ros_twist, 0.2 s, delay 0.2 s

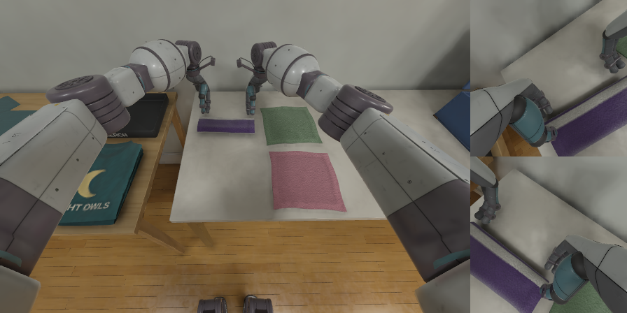R 874 -78 57, -63 3 -77, 77 7 -63, 35, tips 21 30 153, 30 85 155, 6 85 155. L 882 152 61, -63 -4 -78, -78 7 63, 31, tips 21 -32 153, 30 -84 154, 6 -84 154. Base. Head 0 54. Camera 193 0 624, 58 0 -81, 0 -100 0

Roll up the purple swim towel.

right_twist: {linear: {x: 0.005, y: 0.001, z: 0.031}, angular: {x: -0.04, y: -0.22, z: -0.04}}
right_gripper: {position: 0.040}
right_thumb: {thumb_x: -0.004, thumb_y: -0.006, thumb_z: 0.000}
right_index: {index_x: 0.000, index_y: 0.005, index_z: 0.000}
right_middle: {middle_x: 0.000, middle_y: 0.005, middle_z: 0.000}
left_twist: {linear: {x: 0.003, y: -0.003, z: 0.027}, angular: {x: -0.03, y: -0.21, z: -0.01}}
left_gripper: {position: 0.036}
left_thumb: {thumb_x: -0.001, thumb_y: 0.007, thumb_z: 0.000}
left_index: {index_x: 0.000, index_y: -0.005, index_z: 0.000}
left_middle: {middle_x: 0.000, middle_y: -0.005, middle_z: 0.000}
cmd_vel: {linear: {x: 0.000, y: 0.000}, angular: {z: 0.00}}
head: {pan: 0.00, tilt: 0.00}
